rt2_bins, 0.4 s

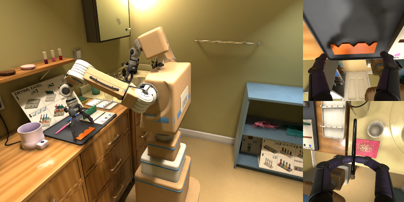R 391 -257 148, 18 25 -95, 4 -97 -25, 3, tips 0 -10 130, 0 10 130. L 400 283 45, -31 0 -95, -1 -100 0, 126, tips 0 78 144, 0 -77 144. Base. Camera -317 1038 640, 34 -85 -41, -93 -36 -1

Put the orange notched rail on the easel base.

0 128 128 128 128 128 128 255 128 128 128 128 128 128 128 127 112 128 128 128 0 128 128 128 128 128 128 128 128 128
